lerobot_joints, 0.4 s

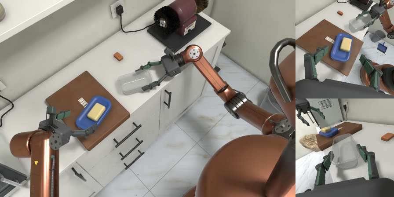R joints 46 26 7 87 -99 77 -50, 737 -101 847, 39 85 -35, 91 -42 -1, 89. L joints 77 79 -41 99 118 -69 -32, 715 242 938, 23 -65 -72, -94 -33 0, 118. Torso joints 189. Camera 237 305 1809, 37 -32 -87, -68 -73 -2
{"right_j1.pos": 45.7, "right_j2.pos": 26.3, "right_j3.pos": 6.8, "right_j4.pos": 86.6, "right_j5.pos": -99.4, "right_j6.pos": 76.5, "right_j7.pos": -50.1, "right_grip.pos": 64, "left_j1.pos": 76.9, "left_j2.pos": 79.2, "left_j3.pos": -40.6, "left_j4.pos": 99.0, "left_j5.pos": 118.5, "left_j6.pos": -69.4, "left_j7.pos": -32.5, "left_grip.pos": 85, "t1.pos": 189.3}

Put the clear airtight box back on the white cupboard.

{"right_j1.pos": 45.4, "right_j2.pos": 26.2, "right_j3.pos": 6.8, "right_j4.pos": 86.5, "right_j5.pos": -99.3, "right_j6.pos": 76.3, "right_j7.pos": -50.6, "right_grip.pos": 84, "left_j1.pos": 76.9, "left_j2.pos": 79.2, "left_j3.pos": -40.6, "left_j4.pos": 99.0, "left_j5.pos": 118.5, "left_j6.pos": -69.4, "left_j7.pos": -32.5, "left_grip.pos": 85, "t1.pos": 189.3}
